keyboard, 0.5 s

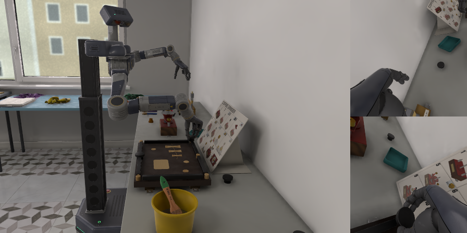R 99 472 1342, 1 100 1, 62 -1 78, 36, tips 16 21 124, 24 72 125, 5 72 125, -10 43 56, -22 42 51. L 53 246 2022, 0 100 0, -82 0 57, 96, tips 15 12 123, 24 -106 124, 6 -107 125, -10 -41 66, -22 -39 60. Base. Camera 555, 1 26 96, 100 -2 0

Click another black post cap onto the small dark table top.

R> f10 x15 thumb 0 10 -5 index -1 -4 -2 middle -1 -4 -1
